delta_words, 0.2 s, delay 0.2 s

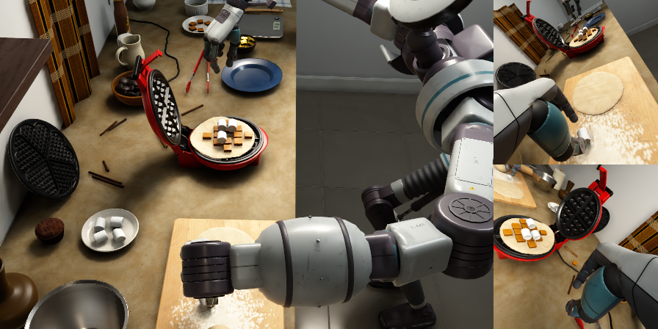R -72 860 1379, 0 100 0, -77 0 -63, 13, tips 21 34 154, 23 81 155, 8 54 93. L -85 925 642, 0 100 0, 35 0 -94, 19, tips 21 -31 153, 23 -85 155, 8 -55 93. Camera 999, 0 67 74, 100 0 0

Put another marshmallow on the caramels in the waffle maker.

R right 0 open 1t500500500i500500500m500500500 L left 1 down 3 near 1 tipaway 0 open 1t500501500i500500500m500500500
